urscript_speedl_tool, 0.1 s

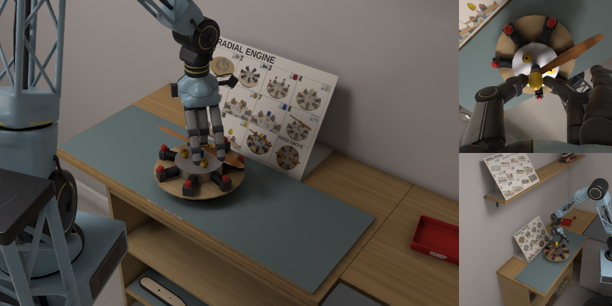R -70 780 1156, 0 100 0, 27 0 -96, 25, tips 0 -25 176, 30 107 170, 0 23 178, -30 107 170. Base. Camera 1844, 1 59 81, 100 -1 0

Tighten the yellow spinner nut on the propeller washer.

speedl(in_tool([0.000, 0.000, 0.000, 0.00, 0.00, -0.03]), a=5)
rq_move(216)
set_thumb([0.000, 0.000, 0.000])
set_index([0.000, -0.023, 0.020])
set_middle([0.000, 0.012, 0.006])
set_ring([0.000, -0.034, 0.021])
set_base([0.000, 0.000, 0.00])
